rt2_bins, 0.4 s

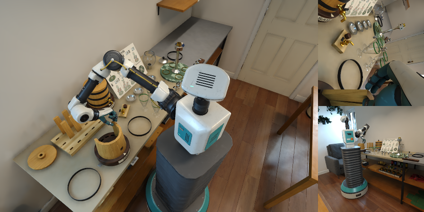R 278 -386 1002, -31 35 -88, -84 -54 8, 16, tips 13 31 125, 21 62 125, 5 63 127, -10 40 66, -22 39 60. Base. Camera 491 276 1857, -44 -51 -74, -78 63 3

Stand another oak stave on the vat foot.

0 162 87 141 131 115 192 162 129 122 129 129 134 129 129 133 128 128 128 128 128 128 128 128 128 128
